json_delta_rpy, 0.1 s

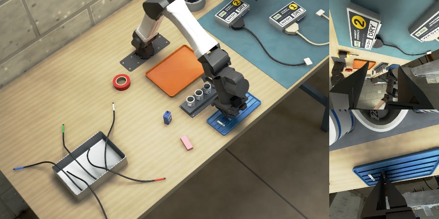R 485 -295 17, 36 -1 -93, 2 100 0, 6. L 220 73 129, 32 -51 -80, 93 31 17, 75. Camera 1232 -1024 1538, -49 32 -81, 66 75 -10

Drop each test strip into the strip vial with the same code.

{"right": {"position": {"x": -3.0, "y": 0.4, "z": 3.6}, "rotation": {"roll": 0.1, "pitch": -1.3, "yaw": 0.2}, "grip": 0.06}}
